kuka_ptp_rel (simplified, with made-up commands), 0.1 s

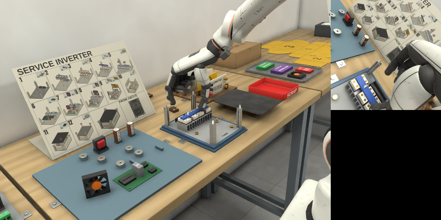R joints 32 13 110 40 52 -106, 606 -177 81, 10 4 -99, 91 40 10, 52, tips 22 14 177, 21 113 178, 9 62 105, -14 57 94, -31 56 85. Torso joints 445. Base. Camera 9 607 512, 60 -68 -42, -77 -63 -7

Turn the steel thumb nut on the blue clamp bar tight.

PTP_REL {A1 -0.10, A2 1.50, A3 -1.94, A4 -0.43, A5 0.23, A6 0.52}
GRIP(48.1)
SET_thumb({thumb_x -0.9, thumb_y 1.5, thumb_z 0.3})
